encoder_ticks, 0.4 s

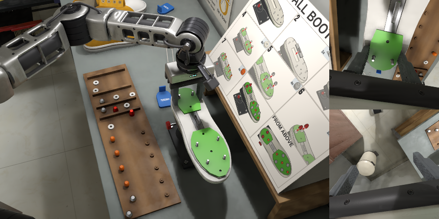R joints 127 34 -89 111 -53 99 -100, 321 -98 355, 0 0 -100, 0 100 0, 110. L joints 84 62 -76 79 -94 98 -51, 485 416 167, 0 0 -100, -92 -39 0, 57. Torso joints 357. Base. Camera 474 -176 873, -5 61 -79, 100 9 0
3493,2438,1040,3306,1443,3176,909,110,3002,2756,1182,2947,973,3162,1468,57,357,0,0,2048

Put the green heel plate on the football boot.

3493,2437,1040,3305,1443,3177,909,110,3001,2756,1182,2948,973,3161,1468,72,357,0,0,2048
